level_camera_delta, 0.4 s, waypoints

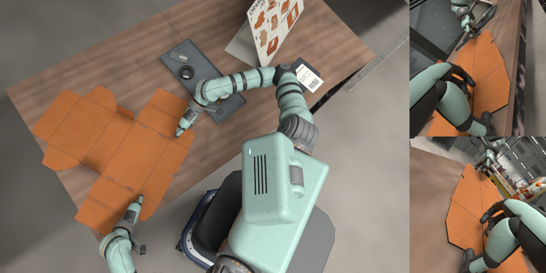R 51 1174 442, -16 97 -18, -64 -24 -73, 32, tips 12 8 91, 13 68 92, 5 37 62. L -96 1173 152, 7 97 24, -22 25 -94, 32, tips 12 -8 91, 13 -68 92, 5 -37 63. Base. Camera 1179, 11 93 34, 99 -12 0

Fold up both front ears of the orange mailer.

R497475493489500510486t502503499i499500500m500500500 L504474507514499497486t502497499i500500500m500501500 B500500500
